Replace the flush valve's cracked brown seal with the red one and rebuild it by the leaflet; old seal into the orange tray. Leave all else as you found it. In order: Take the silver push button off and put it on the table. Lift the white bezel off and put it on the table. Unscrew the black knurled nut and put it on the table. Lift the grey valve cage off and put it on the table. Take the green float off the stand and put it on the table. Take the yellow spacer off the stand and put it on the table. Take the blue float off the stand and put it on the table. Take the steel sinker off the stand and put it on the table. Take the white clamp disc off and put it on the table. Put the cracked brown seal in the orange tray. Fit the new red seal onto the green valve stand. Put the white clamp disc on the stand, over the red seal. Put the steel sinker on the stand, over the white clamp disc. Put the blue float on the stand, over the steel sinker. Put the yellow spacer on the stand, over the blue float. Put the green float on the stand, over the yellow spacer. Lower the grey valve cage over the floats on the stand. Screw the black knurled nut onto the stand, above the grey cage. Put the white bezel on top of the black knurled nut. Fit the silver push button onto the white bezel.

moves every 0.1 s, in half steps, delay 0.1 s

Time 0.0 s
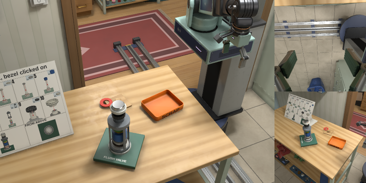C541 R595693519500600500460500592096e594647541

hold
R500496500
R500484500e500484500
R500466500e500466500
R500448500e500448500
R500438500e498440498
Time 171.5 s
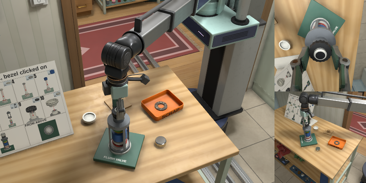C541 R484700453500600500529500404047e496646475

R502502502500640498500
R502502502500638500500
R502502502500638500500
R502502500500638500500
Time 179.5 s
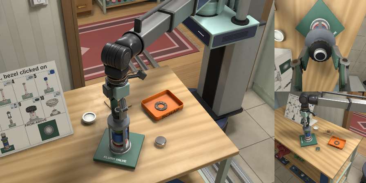C541 R484700453500600500547499412047e496647475

R500502500502638500500
R500502502500638500500
R500502502500636500500
R500502502502636500500
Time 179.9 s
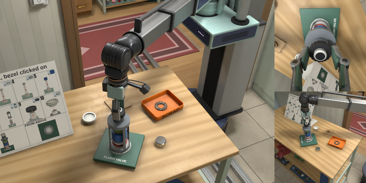C541 R484700453500600499468499405047e496647475

R500502502502638500500
R500502502500638500500
R500502502500638500500
R500502502500638498500
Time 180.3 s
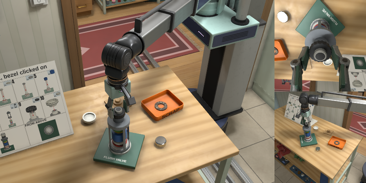C541 R484700453500600500409499459047e496647475

R500502502500638498500
R500502502500638498500
R500502502500638498500
R500502502500638498500
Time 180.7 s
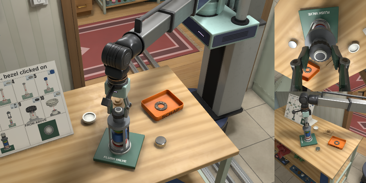C541 R484700453499600500408500539047e496647475

R500502502500636498500
R500502502500636498500
R500502502500638498500
R500502502500638498500
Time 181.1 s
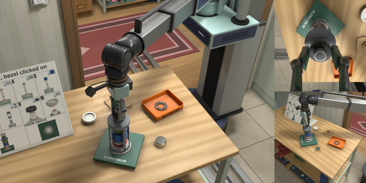C541 R484700453499600500465500594047e496647474

R500502502500638500500
R502502502500638500500
R502502502500638500500
R500502502498638500500
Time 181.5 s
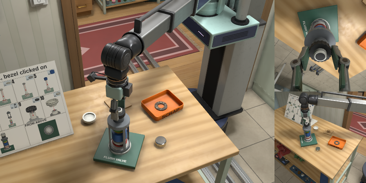C541 R484700453500600500545500589047e496647474

R500502502500638500500
R500502500500638500500
R500502500500636500500
R500502500500612500500
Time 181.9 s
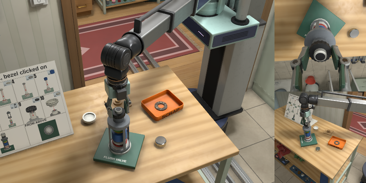C541 R484700453500600500596500527047e495647474

R500500500500568500500
R500500500500530502500
hold
hold
